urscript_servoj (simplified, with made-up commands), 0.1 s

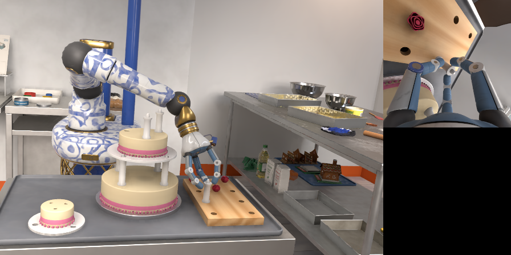R joints 4 67 71 101 74 -48 -81, 528 412 82, 45 38 -81, 86 6 50, 28, tips 0 -15 146, 14 8 147, -31 18 147. Torso joints 575. Base. Camera 1620 207 480, -97 12 -21, 11 99 9
servoj([0.0737, 1.1720, 1.2349, 1.7668, 1.2964, -0.8450, -1.4140])
rq_move(204)
set_thumb([0.000, -0.015, 0.146])
set_index([0.014, 0.008, 0.147])
set_middle([-0.031, 0.018, 0.147])
set_torso([0.575])
set_base([0.000, 0.000, 0.0000])

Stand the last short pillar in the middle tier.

servoj([0.0666, 1.1952, 1.2234, 1.7403, 1.2823, -0.8353, -1.4267])
set_middle([-0.030, 0.018, 0.147])
set_base([0.000, 0.000, 0.0001])
